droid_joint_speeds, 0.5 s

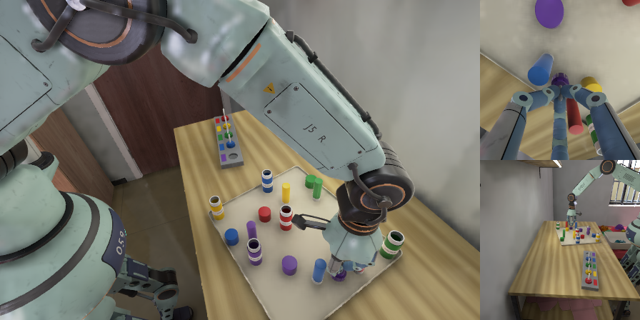R joints 22 53 80 3 42 -49, 540 -227 57, 0 0 -100, 91 42 0, 3, tips 0 -9 147, 8 5 147, -9 5 147. Torso joints 310. Base. Camera 328 -394 551, 16 74 -66, 95 -30 -11

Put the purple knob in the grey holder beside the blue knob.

[0.00, -0.07, 0.02, 0.00, 0.04, 0.00, 1.00, 0.000, 0.011, -0.008, -0.015, -0.010, -0.013, 0.014, -0.008, -0.011, 0.000, 0.000, 0.000, 0.000]
